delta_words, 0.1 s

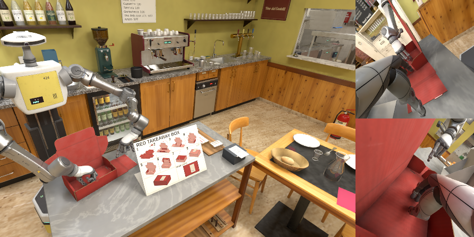R -488 905 845, 1 100 1, 69 -1 73, 20, tips 16 32 133, 25 68 135, 7 68 135, -11 44 71. L -317 853 1054, -9 99 -11, 68 14 72, 73, tips 9 10 133, 16 -112 134, 6 -47 80, -11 -43 72. Base. Camera 1723, 1 49 87, 100 -3 0

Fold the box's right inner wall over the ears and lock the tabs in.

R left 1 down 9 near 1 tipaway 1 close 17t501513497i499494499m500495498r500500498 L near 2 tipaway 0 open 1t500500499i500500500m500500500r500500500 B500500500
